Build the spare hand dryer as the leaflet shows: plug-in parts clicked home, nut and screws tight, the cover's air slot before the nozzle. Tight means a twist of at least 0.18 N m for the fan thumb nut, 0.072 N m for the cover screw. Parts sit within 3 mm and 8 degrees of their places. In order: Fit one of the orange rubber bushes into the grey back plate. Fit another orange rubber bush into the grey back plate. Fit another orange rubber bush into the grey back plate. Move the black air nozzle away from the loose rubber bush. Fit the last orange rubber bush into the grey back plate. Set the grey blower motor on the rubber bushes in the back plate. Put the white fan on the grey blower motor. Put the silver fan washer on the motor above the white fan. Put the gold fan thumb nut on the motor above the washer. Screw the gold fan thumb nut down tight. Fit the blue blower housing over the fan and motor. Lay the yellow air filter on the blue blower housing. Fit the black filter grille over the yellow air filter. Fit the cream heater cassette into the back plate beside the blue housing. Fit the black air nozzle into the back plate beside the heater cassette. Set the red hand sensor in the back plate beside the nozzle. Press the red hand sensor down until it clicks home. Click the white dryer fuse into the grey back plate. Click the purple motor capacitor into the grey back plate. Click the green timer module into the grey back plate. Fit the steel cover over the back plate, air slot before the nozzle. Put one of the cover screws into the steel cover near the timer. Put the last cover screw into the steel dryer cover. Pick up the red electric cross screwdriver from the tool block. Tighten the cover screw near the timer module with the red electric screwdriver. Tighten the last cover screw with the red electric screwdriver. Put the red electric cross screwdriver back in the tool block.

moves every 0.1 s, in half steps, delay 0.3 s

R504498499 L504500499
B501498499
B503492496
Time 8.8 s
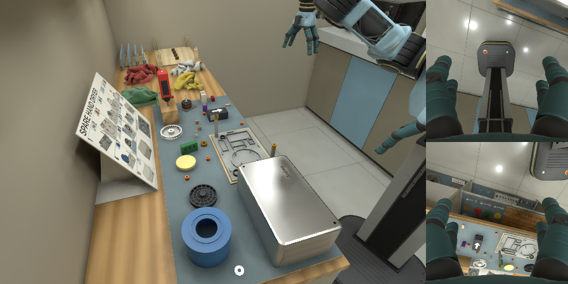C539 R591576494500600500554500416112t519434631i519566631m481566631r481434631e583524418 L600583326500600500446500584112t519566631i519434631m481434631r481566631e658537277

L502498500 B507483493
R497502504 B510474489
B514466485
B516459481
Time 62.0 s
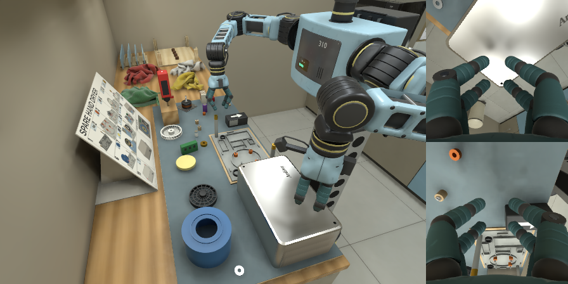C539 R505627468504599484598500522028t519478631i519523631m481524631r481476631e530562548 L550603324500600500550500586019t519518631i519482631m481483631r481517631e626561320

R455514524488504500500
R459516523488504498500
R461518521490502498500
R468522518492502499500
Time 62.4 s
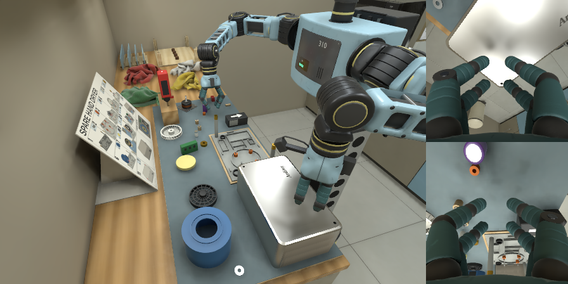C539 R497629472505597477598500520025t519479631i519520631m481521631r481479631e533563550 L550603324500600500550500586019t519518631i519482631m481483631r481517631e626561320

R473524515494502501500
R482524511496502501500
R488522508496502501500
R495520505
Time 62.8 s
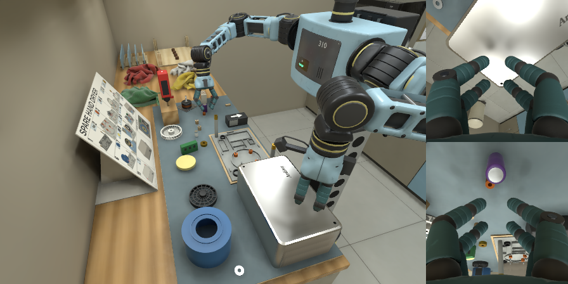C539 R490633475506596471598500519026t519479631i519521631m481521631r481479631e534565551 L550603324500600500550500586019t519518631i519482631m481483631r481517631e626561320

R497516504
R500510502500500500500
hold
hold
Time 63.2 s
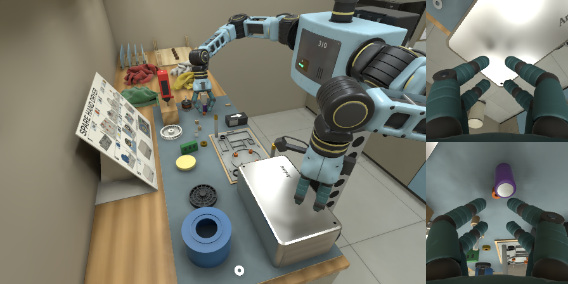C539 R489636476505595469598500518026t519479631i519521631m481521631r481479631e534566551 L550603324500600500550500586019t519518631i519482631m481483631r481517631e626561320

hold
R504508501498500500500
R504516499
R504522499
R502520500
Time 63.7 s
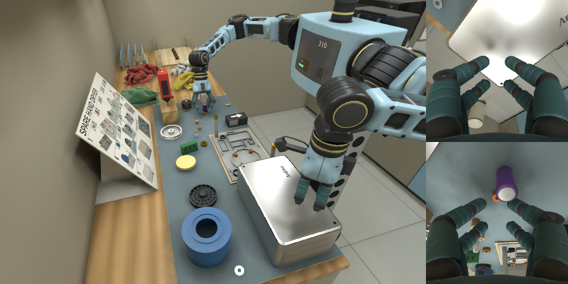C539 R488637476506595469598500518026t519479631i519521631m481521631r481479631e533566550 L550603324500600500550500586019t519518631i519482631m481483631r481517631e626561320

R502514500
hold
hold
Rt500506500i500495500m500494500r500506500
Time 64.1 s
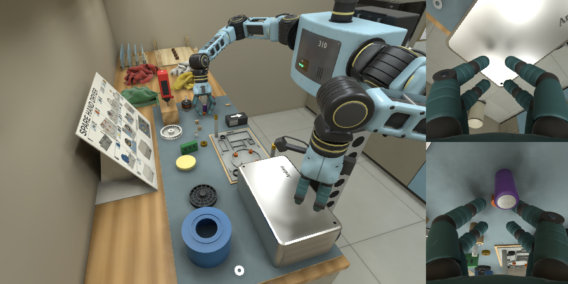C539 R489640476506595469598500518026t519479631i519521631m481521631r481479631e533568550 L550603324500600500550500586019t519518631i519482631m481483631r481517631e626561320

Rt500506500
Rt500506500i500495500m500494500r500506500
Rt500506500i500495500m500495500r500505500
Rt500505498i500495498m500494498r500506498
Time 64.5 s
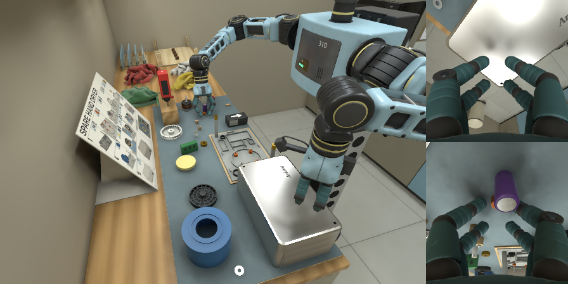C539 R489641476506595469598500518022t519481632i519519631m481519631r481481632e533568550 L550603324500600500550500586019t519518631i519482631m481483631r481517631e626561320

Rt500512495i500484493m500483493r500517493
Rt500513495i500482493m500482492r500518492
Rt500507497i500489496m500492496r500509496
Rt500507498i500489496m500494498
